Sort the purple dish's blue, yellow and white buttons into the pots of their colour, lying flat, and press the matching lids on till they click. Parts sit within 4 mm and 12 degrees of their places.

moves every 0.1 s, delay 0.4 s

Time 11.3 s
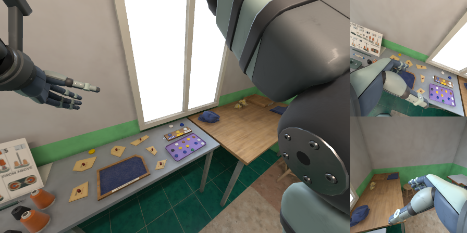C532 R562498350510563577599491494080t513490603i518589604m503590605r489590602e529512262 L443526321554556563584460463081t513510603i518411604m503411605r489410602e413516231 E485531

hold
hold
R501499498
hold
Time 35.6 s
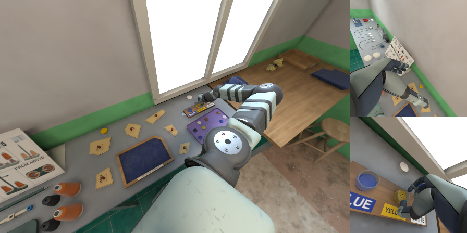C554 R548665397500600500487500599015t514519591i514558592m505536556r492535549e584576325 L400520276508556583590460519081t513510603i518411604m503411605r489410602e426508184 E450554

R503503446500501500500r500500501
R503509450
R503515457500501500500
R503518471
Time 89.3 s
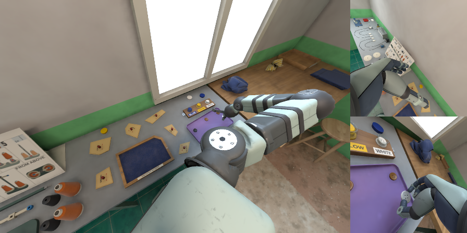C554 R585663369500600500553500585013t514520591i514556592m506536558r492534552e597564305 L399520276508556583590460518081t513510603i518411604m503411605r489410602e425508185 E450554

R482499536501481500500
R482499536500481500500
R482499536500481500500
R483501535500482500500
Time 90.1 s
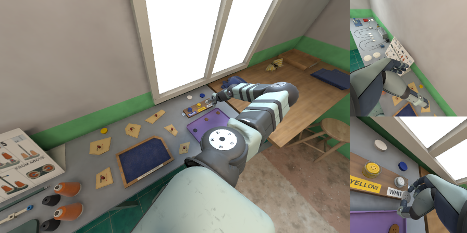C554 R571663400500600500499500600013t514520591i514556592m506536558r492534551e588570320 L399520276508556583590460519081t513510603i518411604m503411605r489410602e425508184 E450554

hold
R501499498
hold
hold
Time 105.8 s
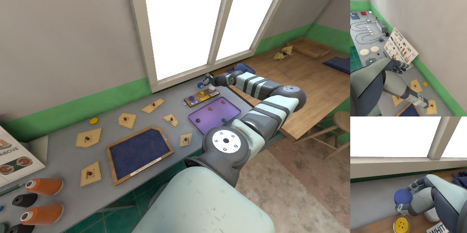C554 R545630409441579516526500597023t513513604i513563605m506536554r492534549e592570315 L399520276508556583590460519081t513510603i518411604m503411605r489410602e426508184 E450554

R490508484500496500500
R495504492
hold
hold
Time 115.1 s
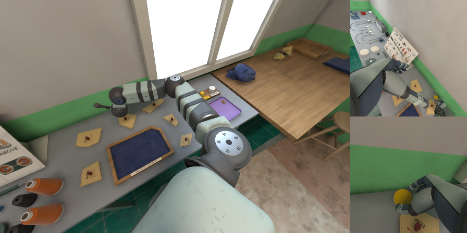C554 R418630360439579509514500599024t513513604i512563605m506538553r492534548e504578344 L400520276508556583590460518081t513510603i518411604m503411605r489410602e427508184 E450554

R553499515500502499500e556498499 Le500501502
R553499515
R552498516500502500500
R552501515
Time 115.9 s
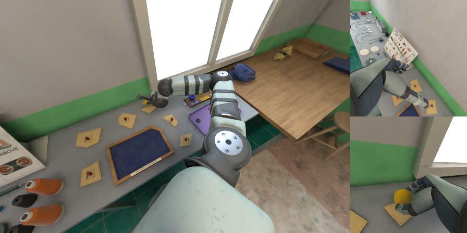C554 R462630373440579512519500598024t513514604i512563605m506538553r491536547e550576346 L400520276508556583590460518081t513510603i518411604m503411605r489410602e426508184 E450554

R553498515500502500500
R552499515e533490470
R552499516500501500500
R552499516500501500500
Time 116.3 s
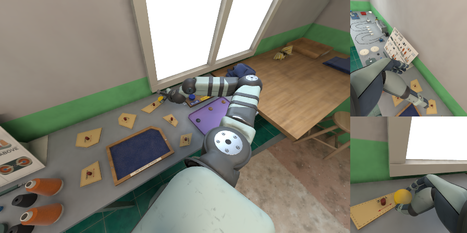C554 R484630380440579512520500598024t513514604i512563605m506538553r491536547e573575335 L400519276508556583590460518081t513510603i518411604m503411605r489410602e426508184 E450554

R553499516500502500500
R553499516
R553499516501502500500
R552499516
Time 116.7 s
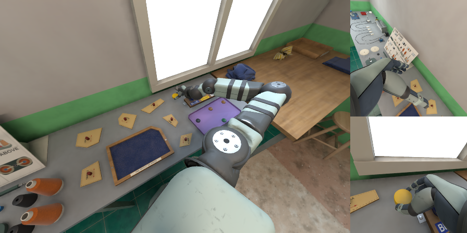C554 R506630387440579513522500598024t513514604i512563605m506538553r491536547e587571322 L400520276508556583590460518081t513510603i518411604m503411605r489410602e426508184 E450554

R549501515500502500500
R544504513
R534507509
R522508506
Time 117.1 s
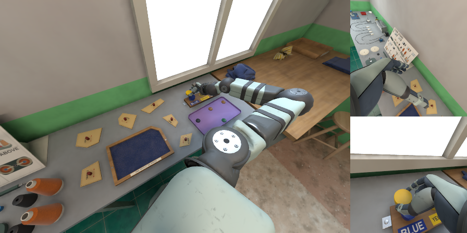C554 R528630394440579515524500597024t513514604i512563605m506538553r491536547e594570311 L400520276508556583590460518081t513510603i518411604m503411605r489410602e426508184 E450554

R511505502
R503501500
hold
hold
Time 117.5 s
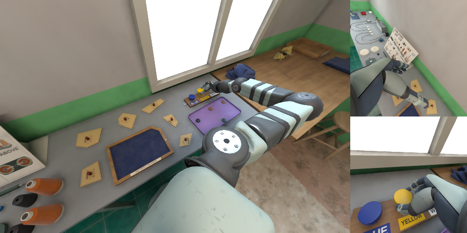C554 R546632399441579516526500597024t513514604i512563605m506538553r491536547e596569307 L399520276508556583590460518081t513510603i518411604m503411605r489410602e425508184 E450554

hold
Rt502515498r500501499
R499499498
R498499498
hold
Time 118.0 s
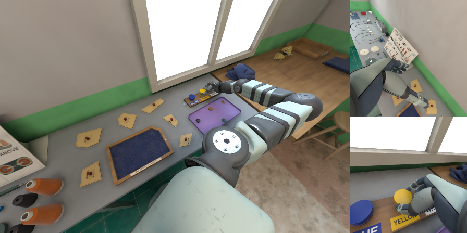C554 R549633400441579516526500597024t513514604i512563605m506538553r491536547e596570307 L399520276508556583590460519081t513510603i518411604m503411605r489410602e426508184 E450554

hold
hold
R501499499
R502500499
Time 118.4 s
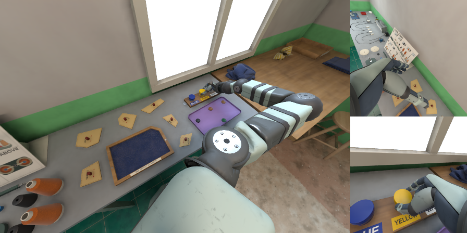C554 R549633400441579516526500597024t514513605i512563605m506538553r491536546e596570307 L399520276508556583590460519081t513510603i518411604m503411605r489410602e425508184 E450554

R501502499
R500503499
R500503499
R500503499
R500502499
hold
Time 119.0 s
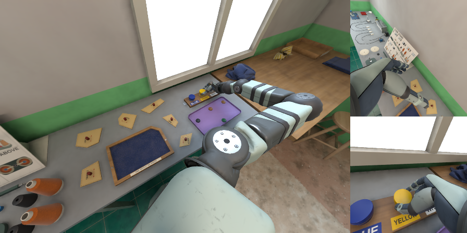C554 R549634400441579516526500597024t514513605i512563605m506538553r491536546e596570307 L399520276508556583590460519081t513510603i518411604m503411605r489410602e425508184 E450554

hold
Rt500516497
Rt500512498i502488498
Rt500504500i500496500
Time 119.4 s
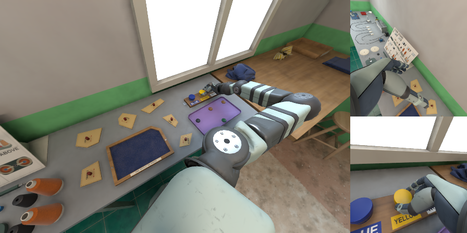C554 R549636400441579516526500597024t514513605i512563605m506538553r491536546e596570307 L399520276508556583590460519081t513510603i518411604m503411605r489410602e425508184 E450554

Rt500499500i500501500
hold
Rt500499500i500501500
Ri500501500
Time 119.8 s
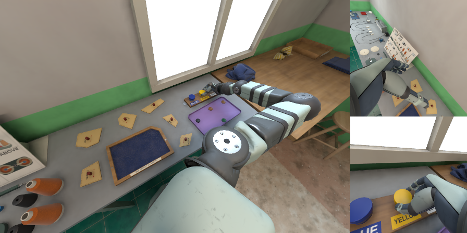C554 R549636400441579516526500597024t513513605i512563605m506538553r491536546e596570308 L399520276508556583590460519081t513510603i518411604m503411605r489410602e425508184 E450554

Rt501497500i500503500
Rt500495500i500506500m500499503r500499502
Ri500505500m500500505r500498505
Rt499499500m500500505r501498506
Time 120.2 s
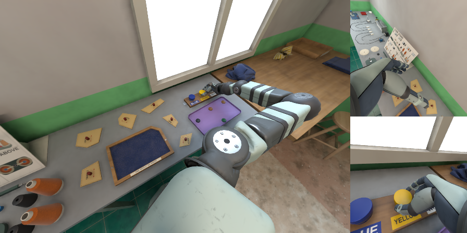C554 R549636400441579516526500597027t513511605i512565606m506538553r491536546e596570308 L399520276508556583590460519081t513510603i518411604m503411605r489410602e425508184 E450554

Rm500500505r501498506
Rm500499504r500499504
R500497498m500499504r500500503
R500492498
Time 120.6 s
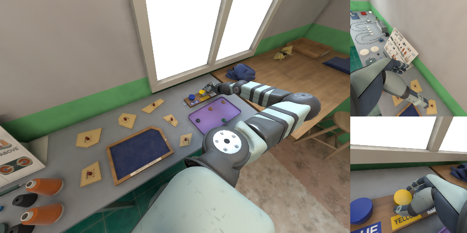C554 R549636400441579516526500597033t514507605i512570606m506537555r491535548e596570307 L399520276508556583590460519081t513510603i518411604m503411605r489410602e425508184 E450554

R500488499
R500488499
R500488499
hold
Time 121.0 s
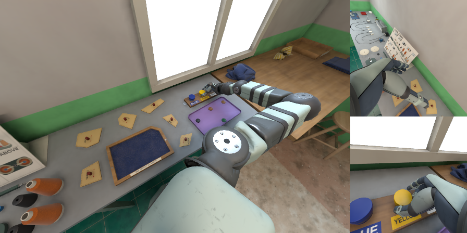C554 R549635400441579516526500597033t513508605i512571606m506536561r492534554e596570307 L399520276508556583590460519081t513510603i518411604m503411605r489410602e426508184 E450554

hold
hold
hold
Rt513507500i501508499m499500505r500499501
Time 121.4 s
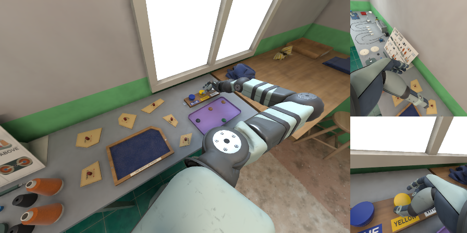C554 R549631400441579516526500597033t513508605i512571606m506536562r492534555e597569306 L399520276508556583590460519081t513510603i518411604m503411605r489410602e426508184 E450554

Rt535524495i503525494m498509526r500499513
Rt546545482i505537487m497545543r497521540
Rt534559467i508538480m498582526r494564541
Rt501562460i508526482m500584499r494583518
Rt488542471i505514488r496569492
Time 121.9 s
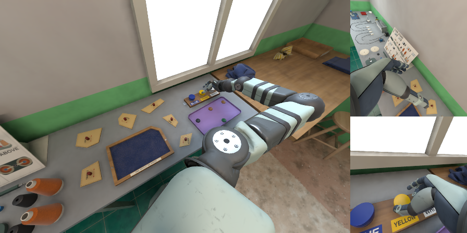C554 R549631400441579516526500597032t519510605i513574605m505536565r492534556e597569306 L399520276508556583590460519081t513510603i518411604m503411605r489410602e425508184 E450554

Rt487521484i502504497m501514491r499533484
Rt495503498i498495506m500496503
Rt498489508i493469521m499461517r501485509
Rt492476512i492442523m500426500r503441511
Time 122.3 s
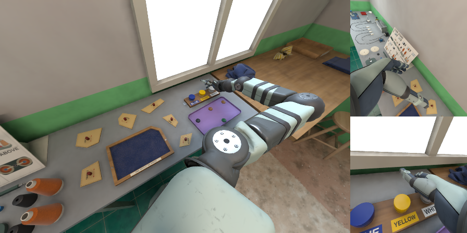C554 R549631400441579516526500597029t559574571i521616586m503617596r486599599e597569306 L399520276508556583590460519081t513510603i518411604m503411605r489410602e425508184 E450554

Rt481466508i495435515m501424474r506420483
Rt472463498i499449503m502448460r505435462
Rt479473494i501472497r504470458
Rt488483495m501496488
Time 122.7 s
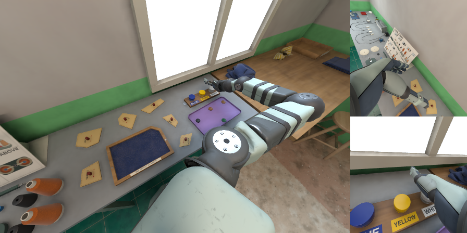C554 R549631400441579516526500597010t548581568i517603597m503604602r486609592e597569306 L399520276508556583590460519081t513510603i518411604m503411605r489410602e425508184 E450554

Rt494492499m501499494
R499498498t497497499r500500497
R494498495502501501500t498499499i500498499m500500497
R488499490503502501500t499499499
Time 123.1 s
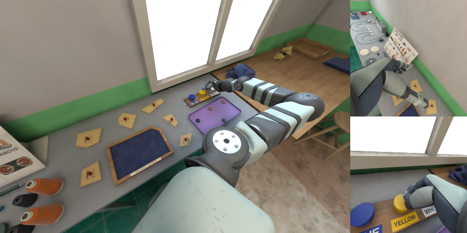C554 R549631400441579516526500597000t523542570i514545606m505537567r491534561e597569306 L399520276508556583590460519081t513510603i518411604m503411605r489410602e426508184 E450554

R478500484505502502500t499499499
R471500480507503502500i500499500
R468501479508503502500t499500499i500500501e501502498
R470503480507503502500
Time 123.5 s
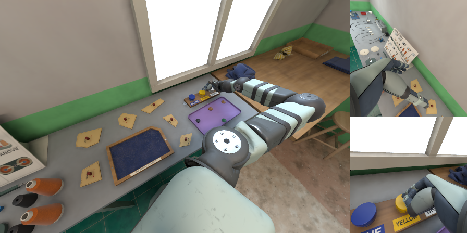C554 R547630399440578518527499596000t519538568i515541605m505537563r492534556e597569306 L399520276508556583590460519081t513510603i518411604m503411605r489410602e425508184 E450554

R478506485504502502500
R487509491
R494511495
R498511496
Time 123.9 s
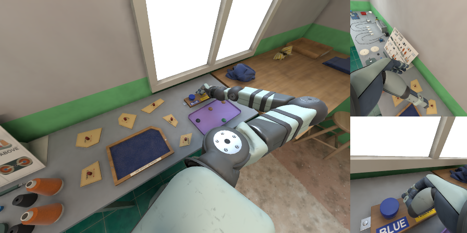C554 R536631392439575527531490595000t518537568i514540605m505537562r492534556e598570304 L399520276508556583590460519081t513510603i518411604m503411605r489410602e426508184 E450554

R501512497
R501516497
R501516496
hold
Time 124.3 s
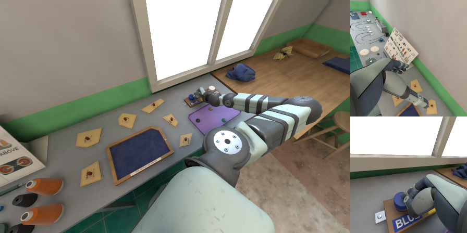C554 R530634389438573530533488594000t517537567i515539604m505537562r492534556e597572306 L400520276508556583590460519081t513510603i518411604m503411605r489410602e426508185 E450554

hold
hold
hold
R501506499
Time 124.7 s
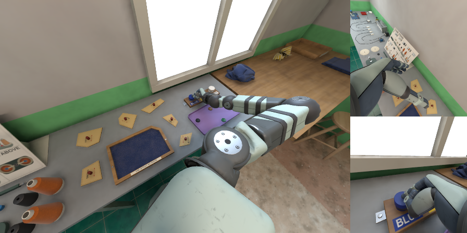C554 R531635390438571532533487593000t517537567i515540604m505537562r492534556e597573307 L400520276508555583590460518081t513510603i518411604m503411605r489410602e426509186 E450554

R500497500497500497500i499502500
R502492502498503498500i498502500
R506489503500507500500i498503501
R513489505500512500500i499502501
R518492507500516500500
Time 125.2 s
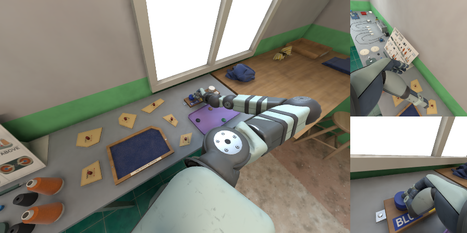C554 R531634390438572531533488594000t517537567i515540605m505537562r492534556e597572306 L400520276508556583590460518081t513510603i518411604m503411605r489410602e426508185 E450554

R521495510500517500500i500499500
R523499511500518500500
R523500512500518500500
R521501511500516500500
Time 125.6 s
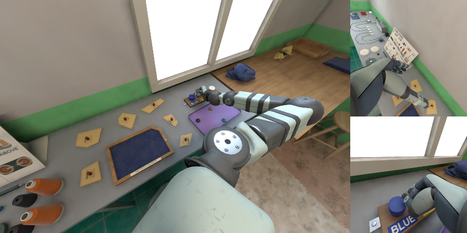C554 R534631391443573538544489589000t517537567i514541605m505537562r492534556e597572305 L400520276508556583590460519081t513510603i518411604m503411605r489410602e426508185 E450554

R517505508500511499500
R512509505500506499500
R507512501
R503512499
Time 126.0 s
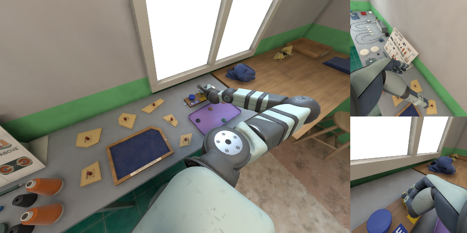C554 R544631397454573551565489575000t517537567i515540604m505537562r492534556e597572306 L400520276508556583590460519081t513510603i518411604m503411605r489410602e426508184 E450554

R501513497
R500517496
R500517496498499499500
R500517496i499502501
